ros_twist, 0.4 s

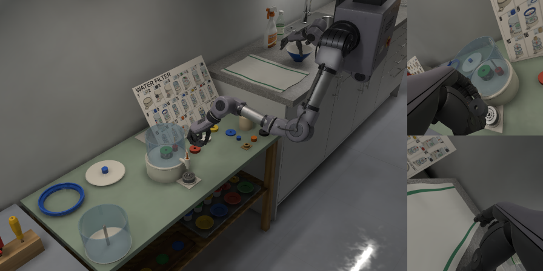R 443 -350 315, 20 -25 -95, 98 7 18, 96, tips 15 -12 123, 26 105 124, 5 106 125, -16 106 122, -40 102 103. L 480 494 193, -1 4 -100, -87 -49 -1, 28, tips 14 -25 124, 22 -68 125, 5 -68 125, -12 -42 56, -28 -40 51. Base. Camera -386 1679 1245, 48 -67 -57, -82 -56 -3

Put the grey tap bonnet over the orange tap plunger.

right_twist: {linear: {x: 0.000, y: 0.000, z: 0.000}, angular: {x: 0.00, y: 0.00, z: 0.00}}
right_gripper: {position: 0.096}
right_thumb: {thumb_x: 0.000, thumb_y: 0.000, thumb_z: 0.000}
right_index: {index_x: 0.000, index_y: 0.000, index_z: 0.000}
right_middle: {middle_x: 0.000, middle_y: 0.000, middle_z: 0.000}
right_ring: {ring_x: 0.000, ring_y: 0.000, ring_z: 0.000}
right_little: {little_x: 0.000, little_y: 0.000, little_z: 0.000}
left_twist: {linear: {x: 0.056, y: 0.130, z: -0.011}, angular: {x: -0.11, y: -0.09, z: 0.67}}
left_gripper: {position: 0.013}
left_thumb: {thumb_x: 0.000, thumb_y: 0.000, thumb_z: 0.000}
left_index: {index_x: 0.000, index_y: 0.000, index_z: 0.000}
left_middle: {middle_x: 0.000, middle_y: 0.000, middle_z: 0.000}
left_ring: {ring_x: 0.000, ring_y: 0.000, ring_z: 0.000}
left_little: {little_x: 0.000, little_y: 0.000, little_z: 0.000}
cmd_vel: {linear: {x: 0.000, y: 0.000}, angular: {z: 0.000}}
